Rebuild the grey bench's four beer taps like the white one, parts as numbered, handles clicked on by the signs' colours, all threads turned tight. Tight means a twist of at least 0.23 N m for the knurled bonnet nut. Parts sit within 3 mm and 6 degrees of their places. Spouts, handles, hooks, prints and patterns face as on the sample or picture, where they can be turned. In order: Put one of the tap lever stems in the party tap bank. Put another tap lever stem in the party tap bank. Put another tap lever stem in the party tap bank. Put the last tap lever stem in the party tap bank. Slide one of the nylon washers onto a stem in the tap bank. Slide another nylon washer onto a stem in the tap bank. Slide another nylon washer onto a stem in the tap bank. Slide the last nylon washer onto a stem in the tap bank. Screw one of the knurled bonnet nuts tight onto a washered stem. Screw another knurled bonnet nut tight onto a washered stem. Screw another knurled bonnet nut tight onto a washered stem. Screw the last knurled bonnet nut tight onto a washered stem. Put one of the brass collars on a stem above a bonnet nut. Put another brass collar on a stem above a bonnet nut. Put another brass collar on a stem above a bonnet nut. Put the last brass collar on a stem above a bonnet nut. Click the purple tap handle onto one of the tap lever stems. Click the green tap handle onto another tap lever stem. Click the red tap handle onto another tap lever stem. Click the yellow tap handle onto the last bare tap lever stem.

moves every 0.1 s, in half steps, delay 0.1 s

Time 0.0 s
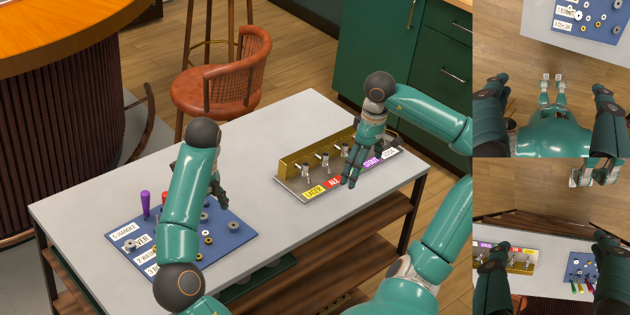C539 R589760566500600500436500423126t500425646i512574647m488574647e651732537 L491754507500600501564500577126t500575645i512426647m488426647e483731441

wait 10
R500496500 L500494500
R502482498e501476486 L502482498e502486500
R502466498e501454478 L504466498e506468498
R502454498502500502500e498444476 L502452498502500502500e510456497
R502448500e495444478 L500446500e516452501
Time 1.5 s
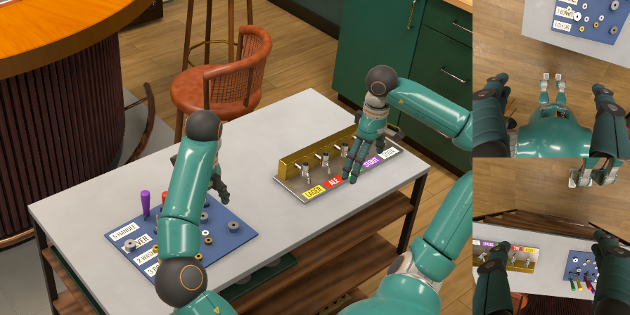C539 R589755566500600500436500423126t500425646i512574647m488574647e651727535 L492748507500600501564500577126t500575645i512426647m488426647e484727441

R500450500e495446484 L502450500e514454501
R500456500e497448488 L502454500e512454499
R500458500e499450490 L500458500e508458497
R500458500e501450492 L500458500e508458497
R500458500e501450492 L500458500e510456497
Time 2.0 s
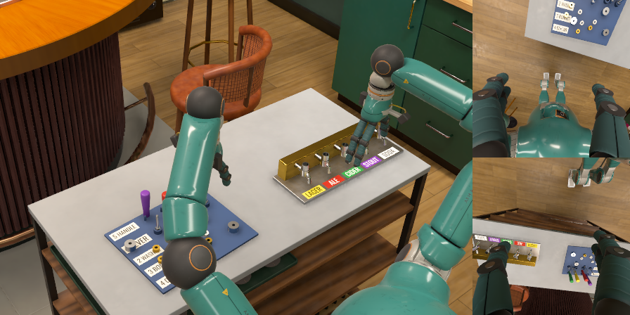C539 R590741566499600501436500423126t500425646i512574647m488574647e650712530 L492735507499600501564500577126t500575645i512426647m488426647e488714441

R500458500e499448492 L500458500e512456499
R500462500e499450492 L498464502e508462499
R496474502e502452496 L496476502e502468500
R494492504498500498500e500468502 L496494504498500498500e496482498
Re498488502 L496506504
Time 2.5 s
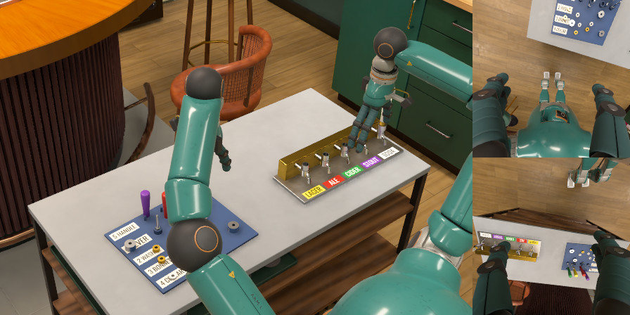C539 R589732566500600501436500423126t500425646i512574647m488574647e650698528 L492725507499600501564500577126t500575645i512426647m488426647e490704441

R498504502
hold
hold
Rt500501500i500499500m500499500 L499500488
Rt500510500i500490500m500490500 L497504478e488492469
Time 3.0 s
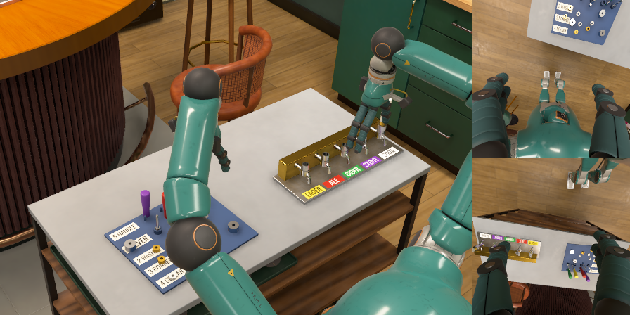C539 R589732566500600500436500423126t500425646i512574647m488574647e649696529 L491726507500600500564500577126t500575645i512426647m488426647e489703441

Rt500512500i500488500m500488500 L491512460e481488447
Rt500511500i500489500m500489500 L490516442
Rt500508499i500490499m500490499 L485524421
Rt500506500i500489500m500489500 L482528407
Rt500506500i500489500m500489500 L482532401
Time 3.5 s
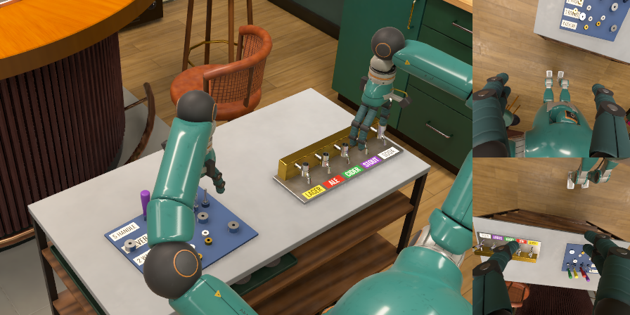C539 R589732566500600500436500423098t500441646i512556647m488556647e649696529 L487732489499600501564500577126t500575645i512426647m488426647e479704421

Rt500506500i500488500m500488500 L484530399
Rt500507500i500489496m500489496 L484530399
Rt500508500i500489492m500489492 L482532399e485526397
Rt500508500i500487485m500487485 L482532401e494528398
Rt500509497i500488487m500488487 L482530401e498534400
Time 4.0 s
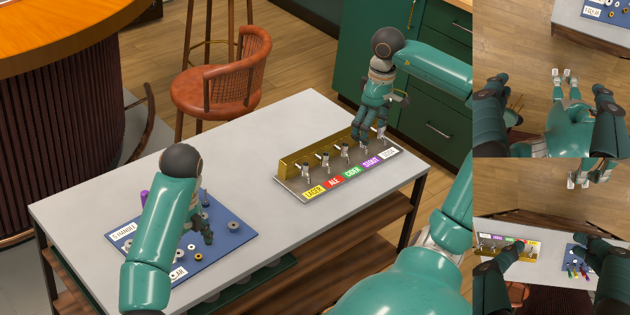C539 R589732566500600500436500423073t500450646i512539641m488539641e649697529 L483740464499600501564500577126t500575645i512426647m488426647e473710398

Rt500509493i500489491m500489491 L482532399e504538402
Rt500509490i500490497m500490497 L482532399e512540401
Rt500512486i500489499m500489499 L482532399
Rt500511490i500495500m500495500 L482530399
Rt500509494i500495500m500495500 L482532401
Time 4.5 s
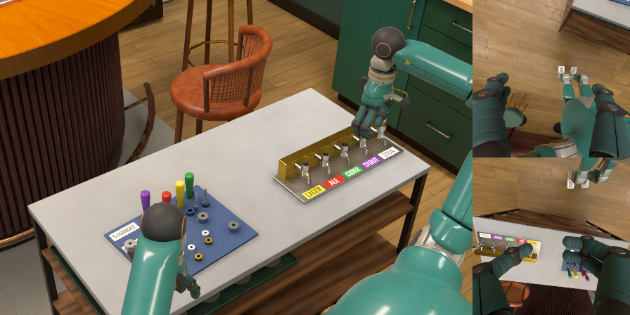C539 R589732566500600500436500423036t500468631i512521630m488521630e650696529 L477750434499600501564500577126t500575645i512426647m488426647e477723365

Rt500506498 L482532401
Rt500505499 L482532401
Rt500505500 L484530405500500498500
Rt500504500 L487526419
Rt500506499i500497499m500497499 L488520435
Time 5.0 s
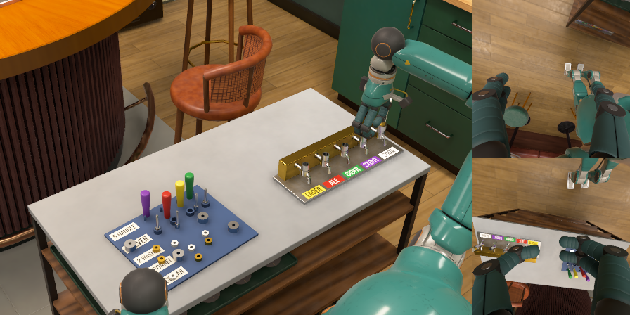C539 R589732566500600500436500423026t500476629i512519630m488519630e650696529 L472758410500600501564499577126t500575645i512426647m488426647e487734347

Rt500501500i500499500m500499500 L491514454e536512470
Rt500504499i500497499m500497499 L494508474
Rt500501501i500501501m500501501 L497502488
L500500496
hold
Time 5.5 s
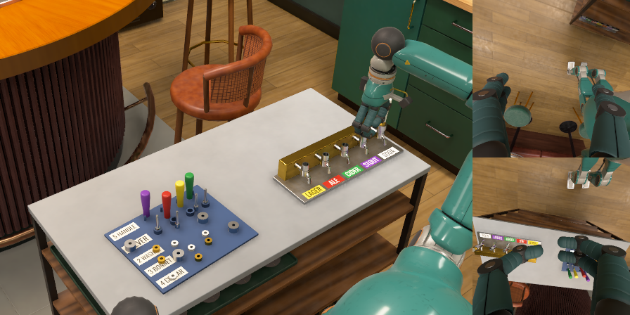C539 R589732566500600500436500423021t500480630i512518631m488518631e650696529 L470761401500600501564499577126t500575645i512426647m488426647e495738339

Ri500501500m500501500
hold
B506500495
B518500486
B531500477
B542500469
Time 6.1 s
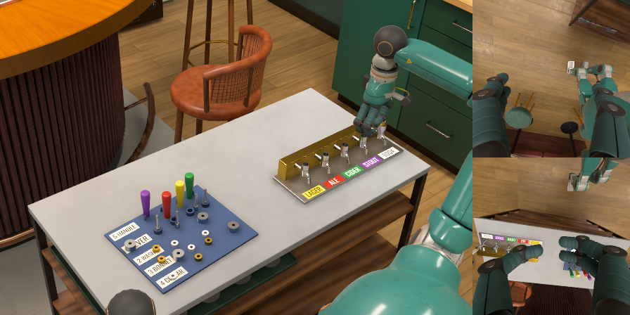C539 R589732570500600500433500426022t500480630i512518631m488518631e648696531 L464760409500600501566499575126t500575645i512426647m488426647e486738347

B551500462
B557500456
B562500453
B564499451
B563499452
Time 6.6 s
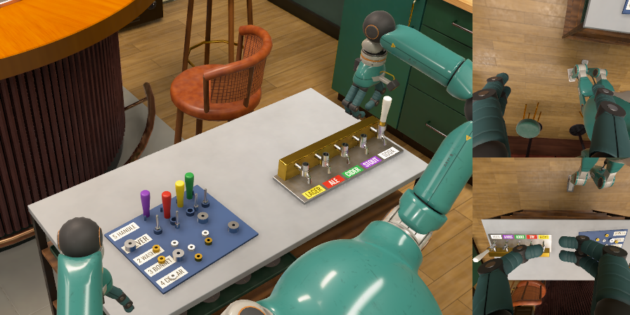C539 R587732590500600500422500438022t500480630i512518631m488518631e639696541 L437761452500600501578499563126t500575645i512426647m488426647e449738387

B559499455
B552500460
B544500466
B534500473
B522500483
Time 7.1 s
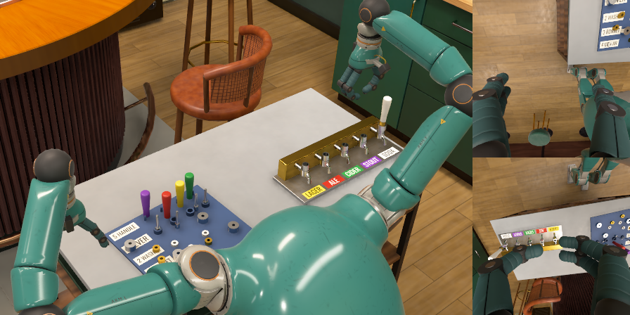C539 R589732608500600500413500450022t500480630i512518631m488518631e633696551 L420761493500600500586499551126t500575645i512426647m488426647e423738426

B510500492
hold
hold
hold
hold
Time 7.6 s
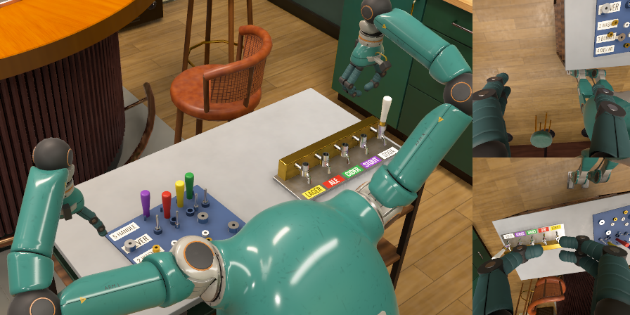C539 R590732608500600500413500451022t500480630i512518631m488518631e633696552 L420761496500600501587500550126t500575645i512426647m488426647e421738430

hold
hold
hold
hold
R502502500
R506502502500496500500
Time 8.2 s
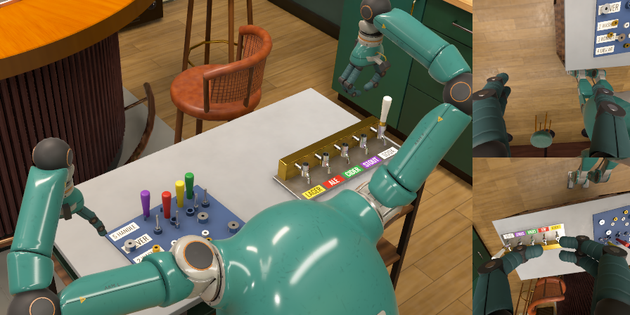C539 R590732609500600500413500451022t500480630i512518631m488518631e633696552 L420761496500600501587500549126t500575645i512426647m488426647e421738430

R510502501502492500500
R514504501504490500500
R516508503504488500500
R518510505504484500500e527522508
R522510505504480498500e531528512
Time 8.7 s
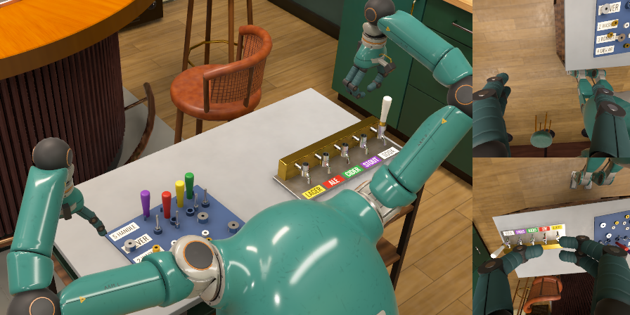C539 R592733609500600502417501445022t500480630i512518631m488518631e636699552 L420761497500600501587499549126t500575645i512426647m488426647e421738430

R522512507506478498500e533530512
R520516507508474497500e533534512
R519518509508470497500e531538516
R517518513510466495500e529542520
R511518515512464495500e530544526
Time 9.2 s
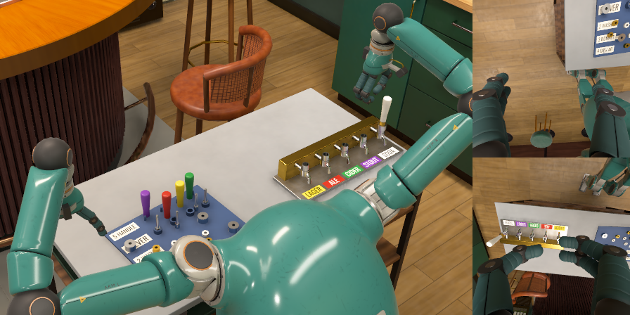C539 R599738612501600509434507425022t500480630i512518631m488518631e646710557 L420761496500600501587499549126t500575645i512426647m488426647e421738430

R505518518514460493500e526546530
R497516520518458493500e518546537
R487514523519456491500e513548543
R479508523521452489500e505546548
R469502524525450486500e497544552
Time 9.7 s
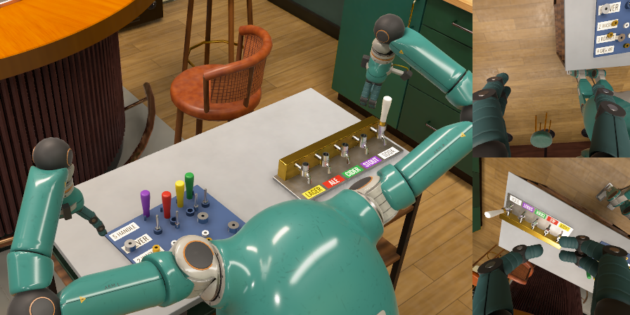C539 R598742618501597525469524408022t500480630i512518631m488518631e651723568 L420761497500600501587499549126t500575645i512426647m488426647e421738430

R459494525529448484500e488540557
R447486525531446484500e478536562
R433482524533444482500e466530566
R413480522531438480500e451522573
R391488519525432480500e435518578
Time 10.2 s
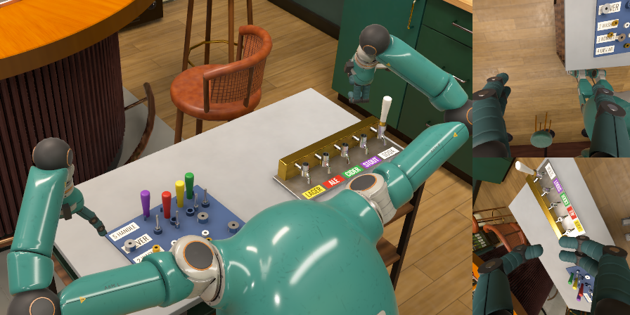C539 R586740624497588548517548414022t500480630i512518631m488518631e647731581 L420761497500600501587500549126t500575645i512426647m488426647e421738430

R371504514515430481500e421512577
R360524509503430480500e410508572
R356544501493430478500e406504562
R355562491487430479500e403508554
R359572481483432479500e397510547
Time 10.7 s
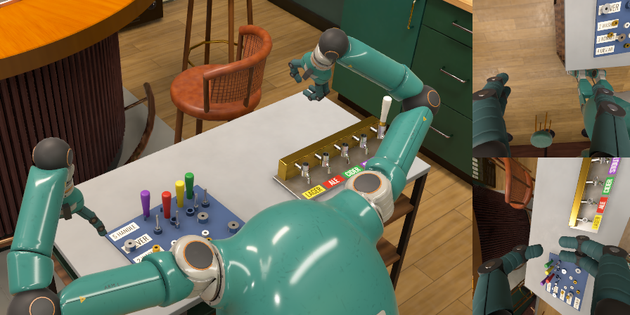C539 R550743628480585548573545450022t500480630i512518631m488518631e624734602 L420761497500600500587500549126t500575645i512426647m488426647e421738430

R362580471481436479500e396514541
R369584460483438481500e398514531
R379584452485440483500e399512520
R388584447487444483500e401510512
R398578444489448485500e404508504
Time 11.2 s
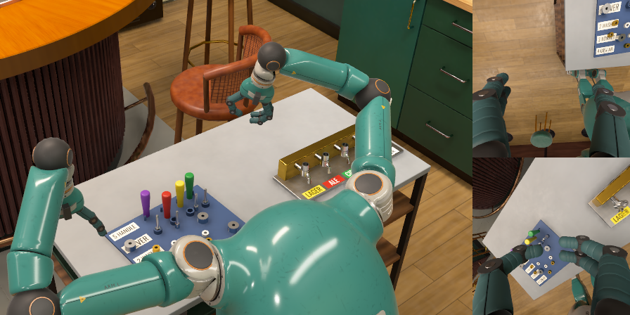C539 R513765619478596519597523498022t500480630i512518631m488518631e595737612 L420761497500600500587500549126t500575645i512426647m488426647e421738430

R410578442491450485500e406510498
R420578441493452486500e413512493
R430572442495456488500e423510489
R440568444497460488500e425502483
R449564447497464490500e431502480
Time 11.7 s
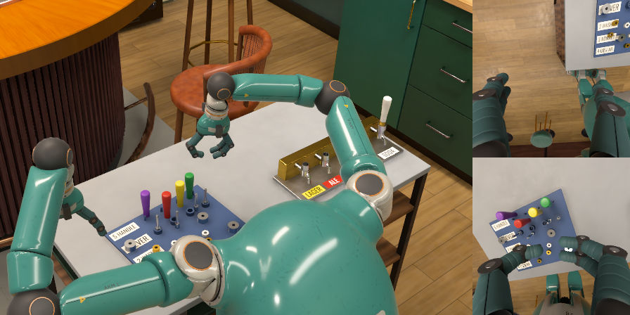C539 R487788601489599502589509545022t500480630i512518631m488518631e565740610 L420761497500600501587500549126t500575645i512426647m488426647e421738430

R457560453499466492500e441508482
R465552458499470492500e447508481
R470546464499474492500e453502479
R476540469500478494500e459504481
R480534475502480496500e467506484
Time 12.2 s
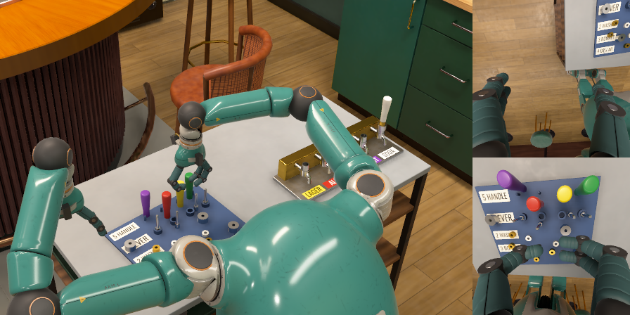C539 R478802590497600499574503567022t500480630i512518631m488518631e553741605 L420761497500600501587500549126t500575645i512426647m488426647e421738430

R485530479502484496500e475508488
R489520485502488498500e479502489
R493512490500492498500e490498493
R498508494
hold
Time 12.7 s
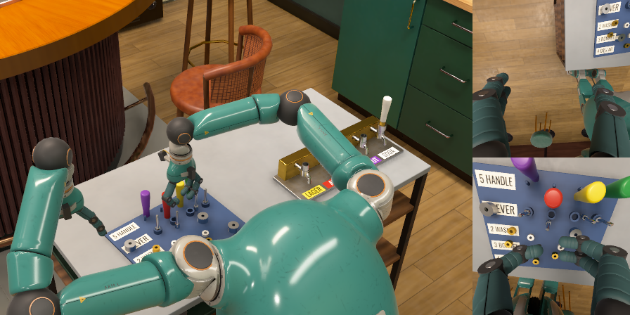C539 R474809585500600500564500577022t500480630i512518631m488518631e546742602 L420761497500600501587500549126t500575645i512426647m488426647e421738430

hold
hold
R498504500502500502500
R494510500
R492520501
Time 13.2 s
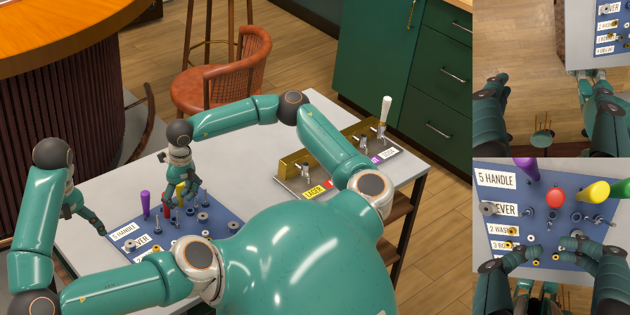C539 R473811585500600501564499577022t500480630i512518631m488518631e545742602 L420761497500600501587500549126t500575645i512426647m488426647e421738430

R492528503
R496538502
R498546500
R498544500
R500538500t500505500i500496500m500496500
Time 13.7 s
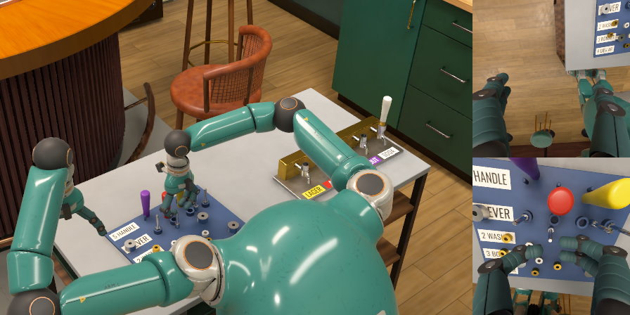C539 R472820585500600501564499577022t500480630i512518631m488518631e543747601 L420761497500600501587500549126t500575645i512426647m488426647e421738430

R500526500t500506500i500495500m500495500
R500516500i500495500m500495500
Rt500504500i500495500m500495500
Rt500503500i500495500m500495500
Rt500503500i500495500m500495500
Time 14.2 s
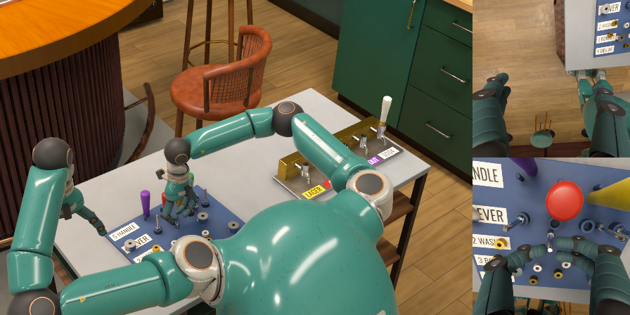C539 R472825585500600501564499577010t500486630i512513631m488513631e543751601 L420761497500600501587500549126t500575645i512426647m488426647e421738430

Rt500504500i500495500m500495500
Rt500504500i500495500m500495500
Rt500504500i500495500m500495500
Rt500500499i500499499m500500499
Rt500501498i500498498m500500499
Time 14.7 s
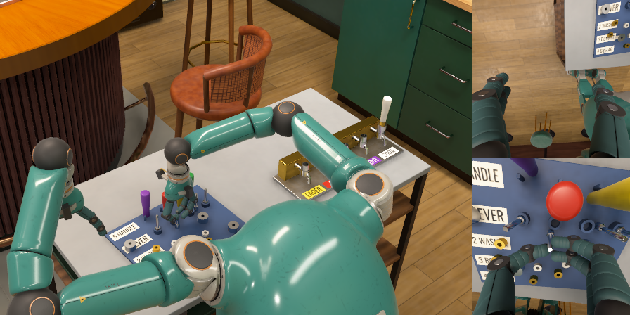C539 R472825585500600501564499577000t500490631i512508632m488505631e543750601 L420761497500600501587500549126t500575645i512426647m488426647e421738430

R500500500t500501497
R500488500t500504498i500496498m500498499
R502476500
R514466507
R529464520m500499500
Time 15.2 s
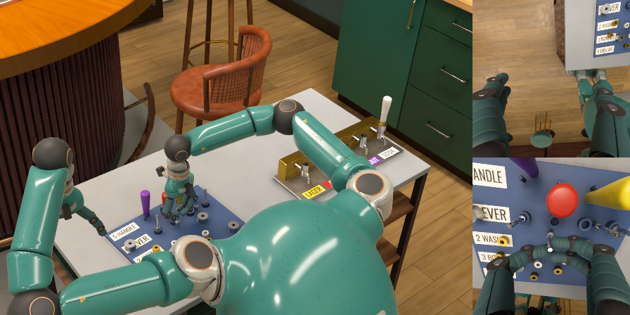C539 R472822585500600501564499577000t500490630i512508631m488505629e543749602 L420761497500600501587499549126t500575645i512426647m488426647e421738430

R554468537500504500500
R577476549500506500500
R590480554500508500500
R592482556500512500500e598480530
R592482558500516500500e598478522
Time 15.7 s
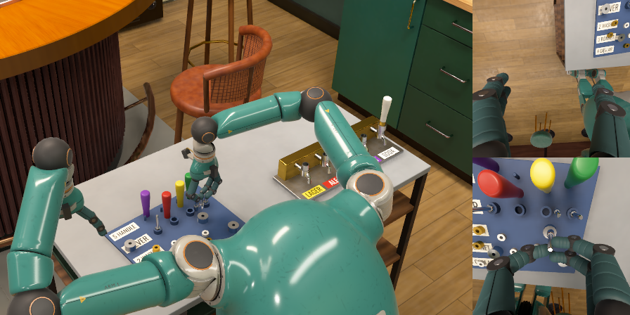C539 R494814598499600501569500572000t500490630i512508631m488504629e566742611 L420761497500600501587499549126t500575645i512426647m488426647e421738430

R592482556500518498500e595480514
R592482556500518498500
R592482558500520498500
R592484558498520500500
R592480556500520500500
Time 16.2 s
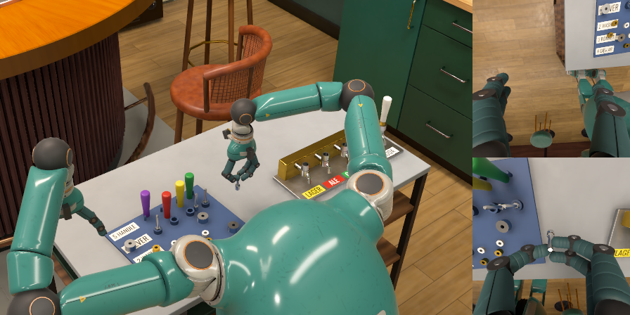C539 R517809612500600501580500560000t500490630i512508631m488504629e588739613 L420761497500600501587499549126t500575645i512426647m488426647e421738430

R592482556500520498500
R592482556500518498500e581490483
R592482558500518500500e579488475
R592480558500520500500e570490474
R592482556500520498500e562496474
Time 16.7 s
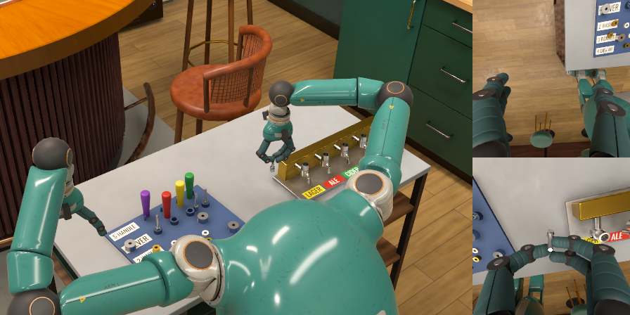C539 R545804629500600500590500543000t500490630i512508631m488504629e616737606 L420761497500600501587499549126t500575645i512426647m488426647e421738430

R592482556500520498500e560498472
R592482556500520500500e552496473
R590482558500520500500
R592482558502520498500
R592482556502520498500
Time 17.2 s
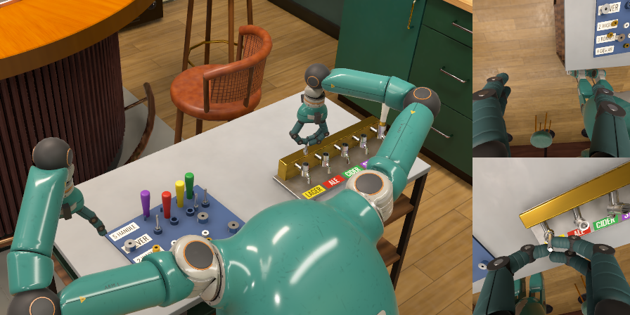C539 R568799643500600500596500527000t500490630i512508631m488504629e628736600 L420761497500600501587499549126t500575645i512426647m488426647e421738430

R592482556500520500500
R592482556500518500500
R592482556500518498500
R592482558500518498500
R592486558502514500500
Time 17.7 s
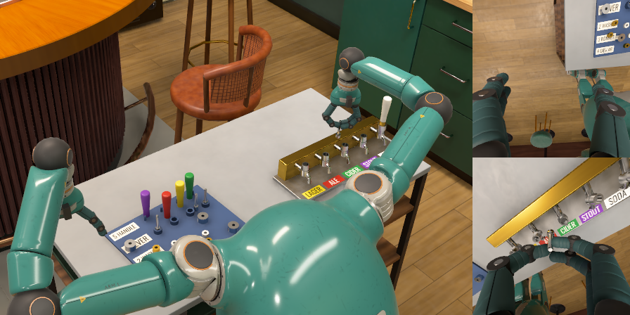C539 R594794658500600500600500509000t500490630i512508631m488504629e634737596 L420761497500600501587499549126t500575645i512426647m488426647e421738430

R590494554502510500500e494498504
R577510547500508498500
R561524540
R538536524502502498500
R515532509
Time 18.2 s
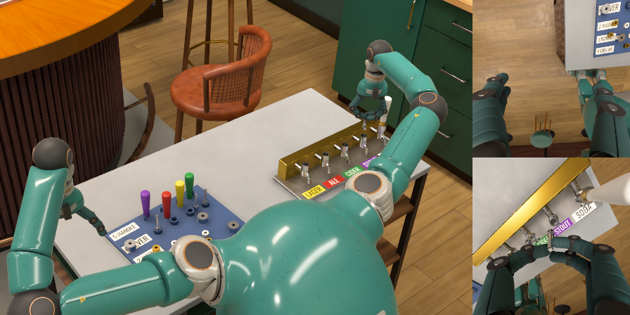C539 R615797671500600500600500501000t500490630i512508631m488504629e632738598 L420761497500600501587499549126t500575645i512426647m488426647e421738430

R504518502
hold
Rt500502499i500495497
hold
R500500502
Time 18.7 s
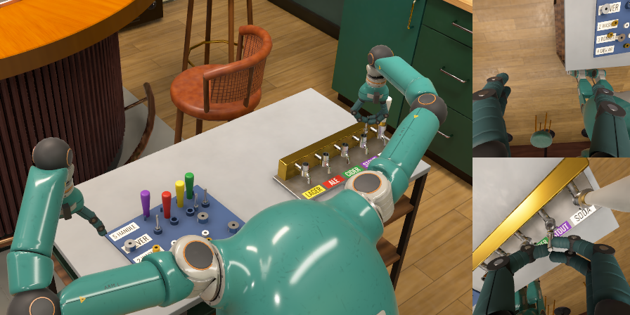C539 R616800671501600500600499501000t500490630i512508631m488504629e632739598 L420761497500600501587499549126t500575645i512426647m488426647e421738430

R500504504
R498510506
R499512508500500502500
R498512506
R500512502
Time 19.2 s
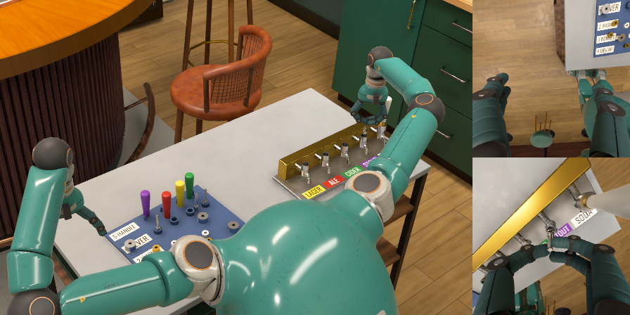C539 R615802673500600501600500501000t500490630i512508631m488504629e631741599 L420761497500600501587500549126t500575645i512426647m488426647e421738430

R500512500
R500510500
R500508500
R500508500
R500508500
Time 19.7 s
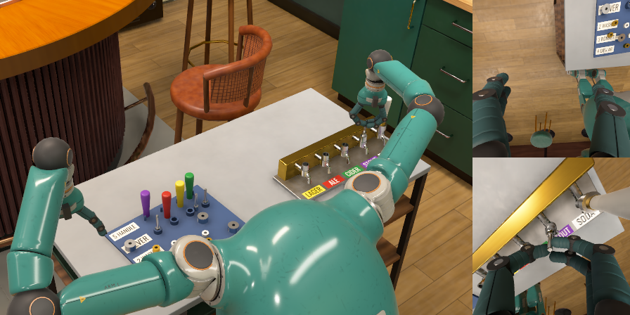C539 R615805673500600501600500501000t500490630i512508631m488504629e631741600 L420761497500600501587500549126t500575645i512426647m488426647e421738430

hold
hold
hold
R500508500
R500516500
R500516500
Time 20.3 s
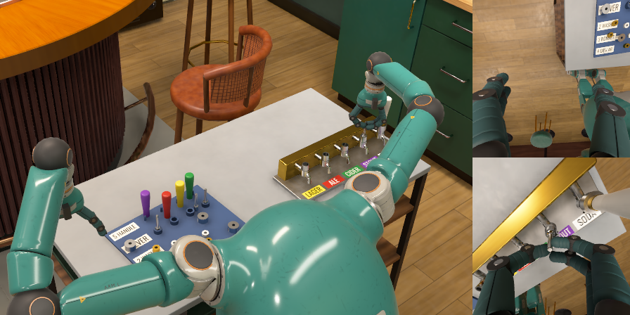C539 R615807673500600501600500501000t500490630i512508631m488504629e631742600 L420761497500600501587499549126t500575645i512426647m488426647e421738430

R500512500t500501499i500496498
Rt500501500i500499499
R500502500t500499500i500501500m500501500
Rt500498500i500503500m500503500
Rt500496500i500504500m500504500
